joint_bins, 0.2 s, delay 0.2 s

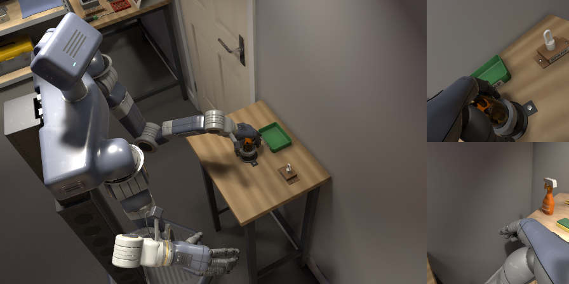R joints 84 13 21 135 71 -115 16, 245 -413 251, 66 33 -68, 56 -81 15, 96, tips 15 -12 123, 21 106 124, 4 106 125, -13 107 122, -28 104 102. L joints -32 25 -3 88 -23 -84 39, 509 -1 45, 0 0 -100, -99 -14 0, 68, tips 15 -5 124, 21 -88 126, 4 -88 126, -13 -88 122, -28 -90 109. Torso joints 630. Base. Camera 171 -856 1197, 15 63 -76, 93 -35 -10

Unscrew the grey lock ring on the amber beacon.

128 128 128 128 128 128 128 255 128 128 128 128 128 128 128 128 128 128 128 128 128 128 128 152 136 129 116 195 122 25 177 128 128 128 128 128 128 128 128 128 128 128 128 128 128 128 128 128 128 128
